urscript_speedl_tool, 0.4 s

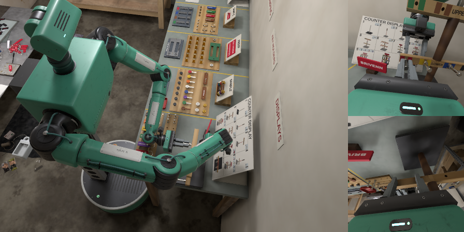R 135 1152 490, -47 88 8, -17 0 -99, 50. L 79 1158 530, 98 -2 -18, -18 1 -98, 9. Base. Camera 1299, 1 85 52, 100 -1 0

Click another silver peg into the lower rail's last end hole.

speedl(in_tool([-0.012, -0.001, 0.006, 0.00, 0.00, 0.00]), a=5) # right
rq_move(138) # right
speedl(in_tool([-0.001, 0.000, 0.024, 0.00, 0.00, 0.00]), a=5) # left
rq_move(254) # left
set_base([0.000, 0.000, 0.000])
